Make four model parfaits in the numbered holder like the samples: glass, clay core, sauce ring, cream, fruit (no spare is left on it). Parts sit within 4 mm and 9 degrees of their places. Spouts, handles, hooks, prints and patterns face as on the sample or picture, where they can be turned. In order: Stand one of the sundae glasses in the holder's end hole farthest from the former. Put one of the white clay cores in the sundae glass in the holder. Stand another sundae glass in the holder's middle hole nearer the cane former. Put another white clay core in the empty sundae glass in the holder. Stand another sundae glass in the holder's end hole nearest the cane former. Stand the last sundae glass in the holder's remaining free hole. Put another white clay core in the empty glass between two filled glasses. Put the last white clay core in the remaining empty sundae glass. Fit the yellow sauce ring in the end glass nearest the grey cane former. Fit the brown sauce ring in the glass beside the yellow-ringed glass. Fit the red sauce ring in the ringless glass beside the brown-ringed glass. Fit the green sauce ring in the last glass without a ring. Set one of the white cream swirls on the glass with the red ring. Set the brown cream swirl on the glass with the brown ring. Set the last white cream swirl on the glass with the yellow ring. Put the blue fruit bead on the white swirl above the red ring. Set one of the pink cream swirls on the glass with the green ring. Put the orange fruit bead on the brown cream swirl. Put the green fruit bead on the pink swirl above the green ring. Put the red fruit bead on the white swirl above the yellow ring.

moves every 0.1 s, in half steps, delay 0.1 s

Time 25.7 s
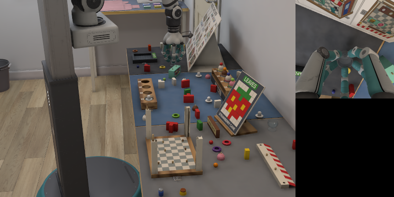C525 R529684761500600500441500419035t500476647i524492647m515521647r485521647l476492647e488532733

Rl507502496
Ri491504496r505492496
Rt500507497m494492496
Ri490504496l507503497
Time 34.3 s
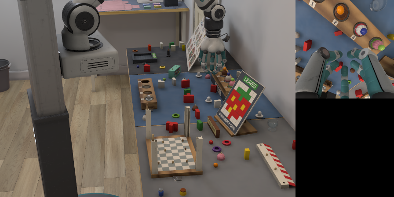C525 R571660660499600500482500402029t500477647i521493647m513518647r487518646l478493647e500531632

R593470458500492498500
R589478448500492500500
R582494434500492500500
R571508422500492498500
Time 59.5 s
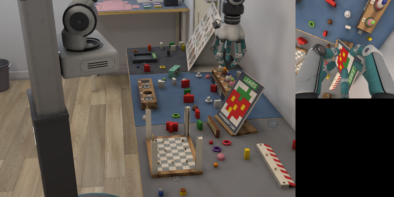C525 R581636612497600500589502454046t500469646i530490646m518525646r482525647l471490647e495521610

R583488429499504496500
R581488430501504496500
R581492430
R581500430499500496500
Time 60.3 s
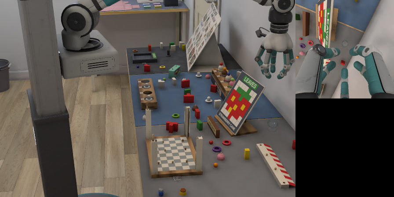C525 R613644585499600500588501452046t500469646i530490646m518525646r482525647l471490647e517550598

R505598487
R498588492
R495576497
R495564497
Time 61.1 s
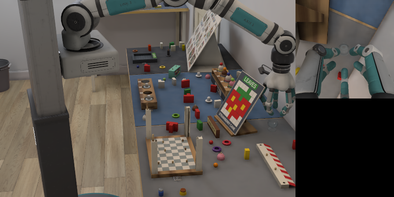C525 R613673582500600500588500452046t500469646i530490646m518525646r482525647l471490647e522566596

hold
hold
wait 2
R497498503
R497498505
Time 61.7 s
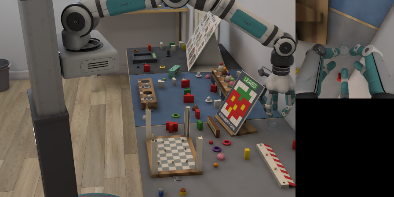C525 R613673582500600500588500452046t500469646i530490646m518525646r482525647l471490647e522566596

hold
hold
hold
R496508501499496506500
R494520501500492510500
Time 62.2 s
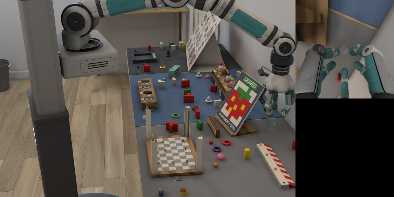C525 R613674582499600500588501453046t500469646i530490646m518525646r482525647l471490647e523567596

R492528502500494508500
R492528500499496504500
R494524501
R496522501
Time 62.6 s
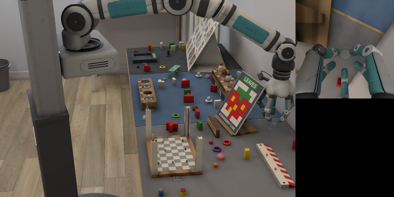C525 R612679582494600500590505456046t500469646i530490646m518525646r482525647l471490647e524574596

R496518501
R498514500
R498508500
hold
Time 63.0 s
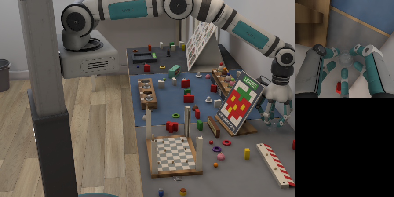C525 R612684583494600500590505456046t500469646i530490646m518525646r482525647l471490647e525576596

hold
hold
Rt500503500i497501500m498497500r502497500l504501500
Rt500504500i496501500m497496500r503496500l505502500
Rt500504500r503496500l505502500
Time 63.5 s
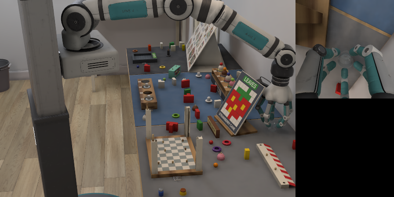C525 R612684583494600499590505456042t500471646i528491646m517523647r483523647l473491647e525576596

Rt500504500i496501500m497496500r503496500l505502500
Rt500504500i496501500m497496500r503496500l505502500
Rt500499500i496501500m500499500r502498500l506502500
Rt500502499i496501499m497496498r503496498l505501498
Rt500506497i492503496m495492495r506493495l509503495
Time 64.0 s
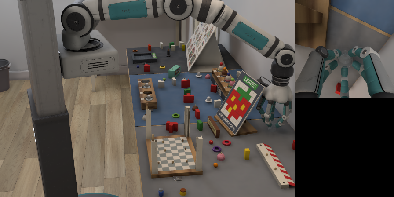C525 R612683583494600499590505456037t500473647i525492647m516521647r485520647l477492648e524576596

Rt500508496i490503494m493490494r507491494l511503493
Rm493491495r506492495l510504494
Rt500507497i490503495
hold
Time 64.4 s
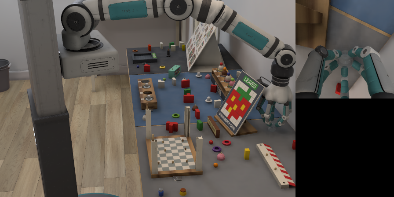C525 R612684583494600499590505456034t500474646i525492646m515520646r486519646l478493646e525576596

hold
R500484510
R501468524
R501452535
R498440539
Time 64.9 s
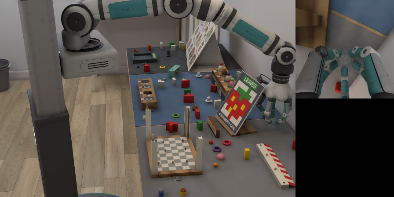C525 R612678587494600499590505456034t500474646i525492646m515520646r486519646l478493646e524572598

R497424546
R496414548
R497406552
R495402552
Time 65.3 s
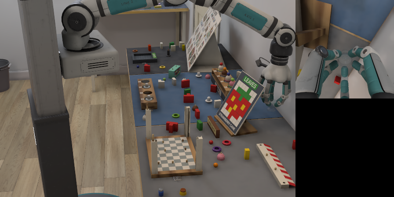C525 R612663596495600499590504456034t500474646i525492646m515520646r486519646l478493646e521560604

R495400552
R492400551
R488402550
R477406546
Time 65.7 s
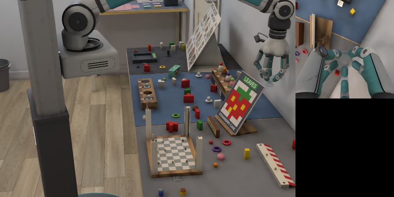C525 R611642607495600499590504456034t500474646i525492646m515520646r486519646l478493646e516548609

R448424534
R418448517
R400478499500502502500
R393504486
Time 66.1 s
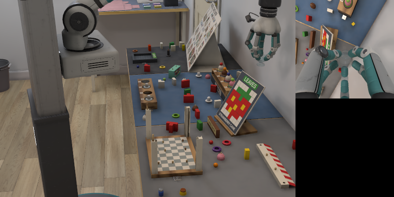C525 R599628613495600499590504456034t500474646i525492646m515520646r486519646l478493646e504530611

R393522478500504500500
R395528475
R397536477500502502500
R401544478500502502500r506493496l510503495
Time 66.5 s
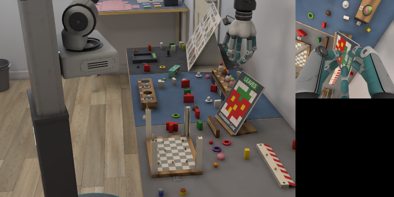C525 R576633608495600499589504454034t500474646i525492646m515520646r486519646l478493646e490518609

R408554479500504502500
R410560480
R412564480500504500500
R414564481
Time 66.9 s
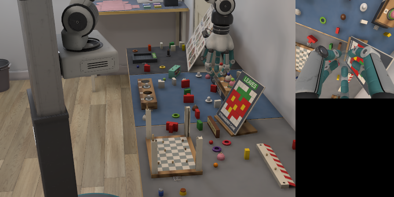C525 R554648604495600500587505452034t500474646i525492646m515520646r486519646l478492646e484514607

R418564481500502500500
R424560481
R433552483500502500500
R442542488
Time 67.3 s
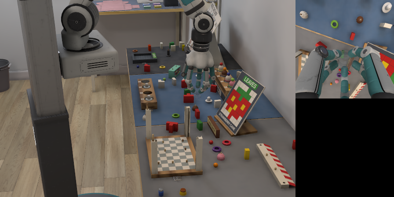C525 R540660600495600500587505451034t500474646i525492646m515520646r486519646l478492646e484514605

R455532491
R468524493
R483512495
R491502498500502502500
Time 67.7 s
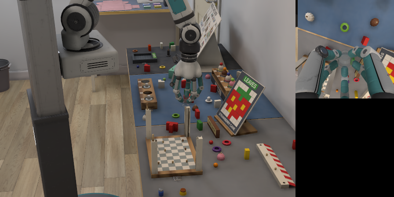C525 R531666599495600500587504450034t500474646i525492646m515520646r486519646l478492646e485515604

R498498498
R500498498500500500500
B500501500
B499506500
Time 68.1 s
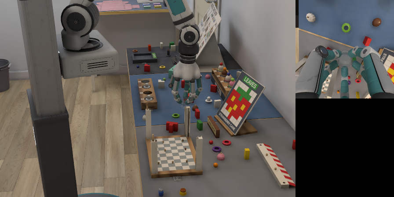C525 R531666598494600500586505450034t500474646i525492646m515520646r486519646l478492646e485515604

B497515500
R497498503 B495525500
B493535500
B491544500
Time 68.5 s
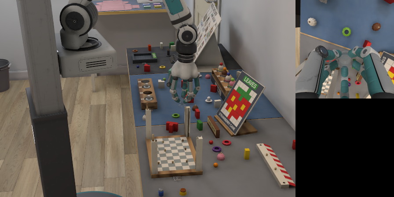C525 R526666607494600500586505450034t500474646i525492646m515520646r486519646l478492646e480515612

Ri489503495m492492495l509503496 B489550499
B488555499
B488557500
B488558500
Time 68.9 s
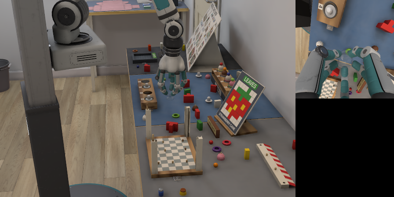C525 R515666624494600500586505449034t500474646i525492646m515521646r486519646l478492646e468515632

B488556500
B489553499
B490548500
B492541500
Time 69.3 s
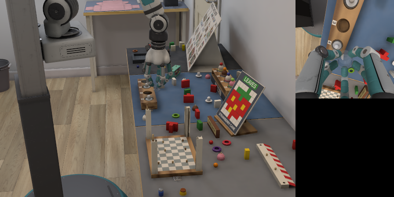C525 R501666647494600500586505449034t500474646i525492646m515521646r486519646l477492646e456515652

B494532500
B496522499
B497512500
hold
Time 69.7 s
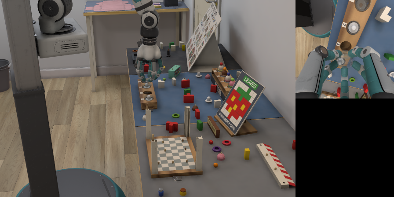C525 R496666656494600500586505449034t500474646i525492646m515521646r486519646l477492646e450515661

hold
hold
hold
hold
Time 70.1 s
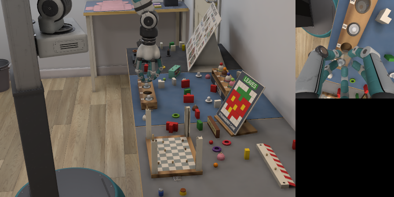C525 R496666656494600500586505449034t500474646i525492646m515521646r486519646l477492646e450515661

hold
hold
hold
R498520500
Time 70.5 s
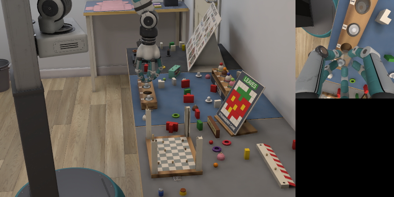C525 R496666656494600500586505449034t500474646i525492646m515521646r486519646l477492646e450515662

R497542503
R498554502
R500552500
R498540500
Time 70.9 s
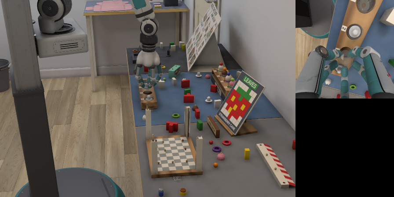C525 R496677657494600500586505449034t500474646i525492646m515521646r486519646l477492646e459521661

R498526500t501506497i489502495m493491495r506494496
R498516498
R498512498
hold
